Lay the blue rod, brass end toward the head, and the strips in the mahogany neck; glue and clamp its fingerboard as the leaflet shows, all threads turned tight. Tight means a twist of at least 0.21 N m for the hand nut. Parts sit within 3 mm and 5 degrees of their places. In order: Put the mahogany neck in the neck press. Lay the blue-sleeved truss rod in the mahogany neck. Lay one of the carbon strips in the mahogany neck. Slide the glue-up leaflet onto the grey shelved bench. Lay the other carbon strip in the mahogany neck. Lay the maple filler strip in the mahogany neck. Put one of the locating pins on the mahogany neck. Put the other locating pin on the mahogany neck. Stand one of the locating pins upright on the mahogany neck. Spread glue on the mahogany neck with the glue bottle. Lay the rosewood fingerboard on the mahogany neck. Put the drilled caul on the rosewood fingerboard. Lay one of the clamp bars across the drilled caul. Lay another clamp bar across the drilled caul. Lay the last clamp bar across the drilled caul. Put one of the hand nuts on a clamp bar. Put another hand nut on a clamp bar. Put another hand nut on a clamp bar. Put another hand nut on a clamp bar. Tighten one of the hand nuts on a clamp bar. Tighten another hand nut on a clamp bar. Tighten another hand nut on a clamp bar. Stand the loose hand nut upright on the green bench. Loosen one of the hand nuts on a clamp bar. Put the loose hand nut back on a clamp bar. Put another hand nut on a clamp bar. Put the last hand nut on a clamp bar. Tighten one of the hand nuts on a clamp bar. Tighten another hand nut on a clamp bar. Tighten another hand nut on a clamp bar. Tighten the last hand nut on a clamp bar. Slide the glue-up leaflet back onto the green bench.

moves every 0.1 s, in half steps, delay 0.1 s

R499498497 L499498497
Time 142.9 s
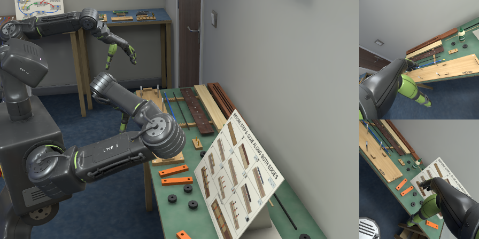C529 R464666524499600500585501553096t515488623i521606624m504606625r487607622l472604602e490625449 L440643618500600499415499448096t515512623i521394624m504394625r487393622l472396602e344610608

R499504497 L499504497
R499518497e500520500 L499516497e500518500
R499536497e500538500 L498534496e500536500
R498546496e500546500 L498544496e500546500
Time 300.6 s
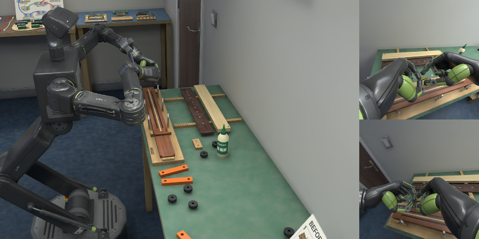C529 R463685689491561579599494515006t515532625i515562626m507544574r490540566l479539560e455674573 L463690692513571430402500481000t518463607i519448608m507456565r489458558l478459552e386659782

R499498497506498502500
R499498497506498502500
R499500497506498502500
R498500496506500502500
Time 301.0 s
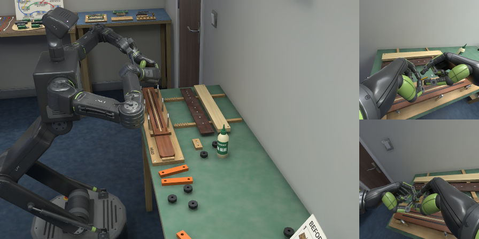C529 R463685689489557581599495516006t515532625i515562626m507544574r490540566l479539560e454676572 L463690692513571430402500481000t518463607i519448608m507456565r489458558l478459552e386659782

R498500496506500502500
R498500499506498502500
R498500499506498502500
R499500497506498502500
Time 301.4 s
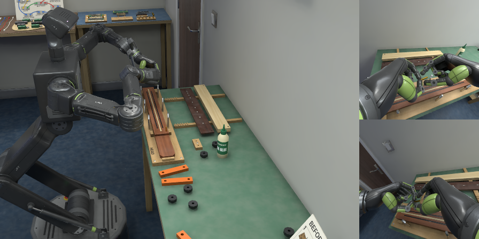C529 R463686689488554584598496517006t515532625i515562626m507544574r490540566l479539560e453678570 L463690692513571430402500481000t518463607i519448608m507456565r489458558l478459552e386659782

R499500497506498502500
R499500497506500502500
R499500497506500502500
R499500497506498502500
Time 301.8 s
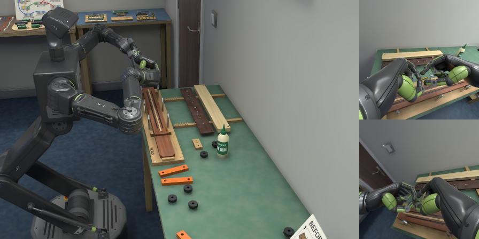C529 R464686689487550586598496517006t515532625i515562626m507544574r490540566l479539560e452681569 L463690692513571430402500481000t518463607i519448608m507456565r489458558l478459552e386659782

R499500497506498502500
R498498496506498502500
R498498496506498502500
R498500499506500502500
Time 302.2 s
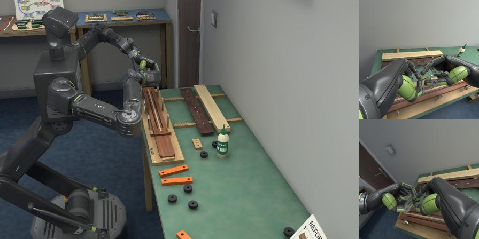C529 R464686689485546588598497519006t515532625i515562626m507544574r490540566l479539560e451683567 L463690692513571430402500481000t518463607i519448608m507456565r489458558l478459552e386659782

R498502499506500502500
R498500499506498502500
R499500497506498502500
R499500497506498502500
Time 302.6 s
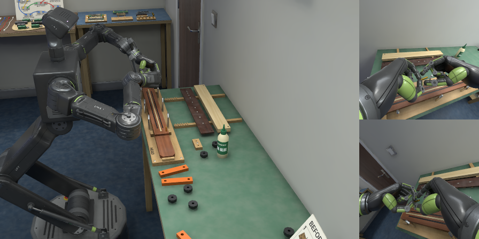C529 R464686689483541589598497519006t515532625i515562626m507544574r490540566l479539560e451685567 L463690692513571430402500481000t518463607i519448608m507456565r489458558l478459552e386659782

R499500497506498502500
R499500497506500502500
R497498498506500502500
R497498498506498502500
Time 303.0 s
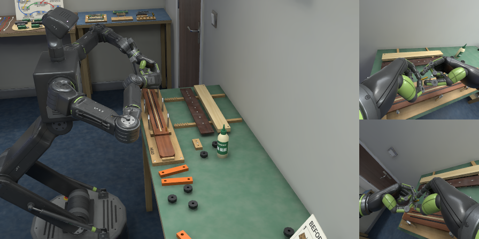C529 R464687689482537591598498520006t515532625i515562626m507544574r490540566l479539560e449688565 L463690692513571430402500481000t518463607i519448608m507456565r489458558l478459552e386659782

R499500497506498502500
R499500497504498500500
R499500497504500500500
hold
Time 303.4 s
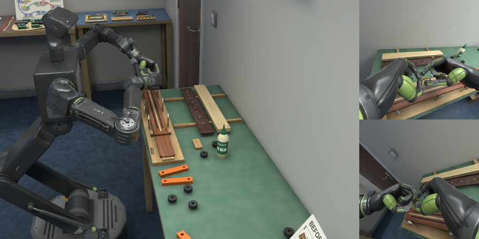C529 R464687689481534592598498521006t515532625i515562626m507544574r490540566l479539560e449690565 L463690692513571430402500481000t518463607i519448608m507456565r489458558l478459552e386659782

hold
hold
R498498496
hold
R498498496
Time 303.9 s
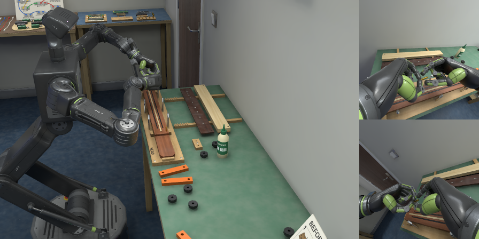C529 R464687688481533593598498521006t515532625i515562626m507544574r490540566l479539560e448691564 L463690692513571430402500481000t518463607i519448608m507456565r489458558l478459552e386659782

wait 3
Rt500506500i500494500
hold
Rt500506500i501494500
Rt500506500i501493500
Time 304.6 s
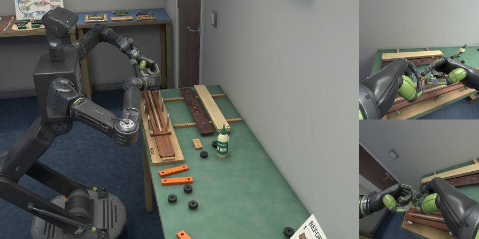C529 R464687688481533593598498521000t515536625i516558626m507544574r490540566l479539560e448691564 L463690692513571430402500481000t518463607i519448608m507456565r489458558l478459552e386659782

Rt500501500i501494500
Rt501504498i501496498r500500499
Rt501509496i501492496m500500497r500500497l500500497
Rt501511496
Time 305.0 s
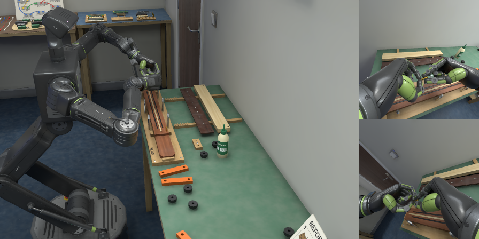C529 R464687688481533593598498521000t515537625i517553626m507544574r490540566l479539559e448691564 L463690692513571430402500481000t518463607i519448608m507456565r489458558l478459552e386659782

Rt501513497i501491497m500500497r500500497
Rt501511497m500500497r500500497l501501498
Rm500500497r500500497l501501498
Ri502489496m500500497r500500497l501501498
